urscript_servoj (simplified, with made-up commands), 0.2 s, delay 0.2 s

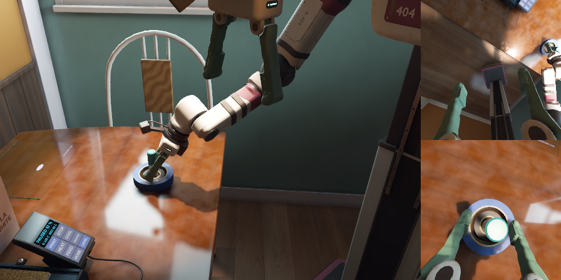R joints 10 20 57 -5 -43 -131, 439 -482 45, 40 -38 -84, -68 -73 1, 72. L joints 92 -6 30 -162 113 -149, 523 -69 447, 0 0 -100, 0 -100 0, 100. Torso joints 891. Camera 847 257 629, -55 -66 -51, -77 64 0
right: servoj([0.1728, 0.3545, 0.9925, -0.0854, -0.7591, -2.2778])
right: rq_move(71)
left: servoj([1.6001, -0.0972, 0.5154, -2.8284, 1.9755, -2.5998])
left: rq_move(0)
set_torso([0.891])

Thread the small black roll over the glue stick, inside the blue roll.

right: servoj([0.1266, 0.3702, 1.1470, -0.0522, -0.8617, -2.2946])
right: rq_move(63)
left: servoj([1.5952, -0.0976, 0.5271, -2.8296, 1.9821, -2.5979])
